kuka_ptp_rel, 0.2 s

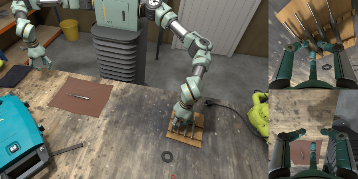R joints 97 67 -104 113 -121 98 44, 429 -363 112, 0 0 -100, -88 48 0, 48, tips 0 -32 147, 28 16 146, -28 16 146. L joints 69 56 -72 68 -134 104 64, 537 485 40, 0 0 -100, 6 100 0, 28, tips 0 22 147, 19 -11 147, -19 -11 147. Torso joints 311. Base. Camera 1035 388 787, -64 -18 -74, -28 96 1

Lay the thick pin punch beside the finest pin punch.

R: GRIP(48.8)
L: PTP_REL {A1 -0.15, A2 -0.07, A3 0.04, A4 -0.16, A5 0.04, A6 -0.20, A7 -0.01}
L: GRIP(27.9)
